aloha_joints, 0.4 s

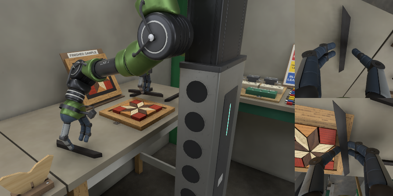R joints 11 -15 101 36 -101 67, 336 -208 79, 1 -1 -100, 23 -97 1, 15, tips 0 -16 145, 12 16 147, -12 16 147. L joints 1 -30 104 -39 -85 -72, 229 293 43, 0 0 -100, -21 98 0, 41, tips 0 29 146, 12 -29 147, -12 -28 147. Torso joints 838. Base. Camera -352 642 426, 58 -74 -34, -79 -61 -1
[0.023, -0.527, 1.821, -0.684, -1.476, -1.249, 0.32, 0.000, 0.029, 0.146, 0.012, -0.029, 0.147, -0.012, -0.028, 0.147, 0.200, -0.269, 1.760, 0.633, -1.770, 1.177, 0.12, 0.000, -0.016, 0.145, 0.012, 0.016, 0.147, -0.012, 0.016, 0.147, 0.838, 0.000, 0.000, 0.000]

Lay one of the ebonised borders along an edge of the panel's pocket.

[0.018, -0.525, 1.815, -0.687, -1.474, -1.242, 0.33, 0.000, 0.029, 0.146, 0.012, -0.029, 0.147, -0.012, -0.029, 0.147, -0.107, -0.368, 1.832, 0.533, -1.923, 0.899, 0.00, 0.000, -0.008, 0.143, 0.012, 0.009, 0.145, -0.012, 0.009, 0.145, 0.838, 0.000, 0.000, 0.000]
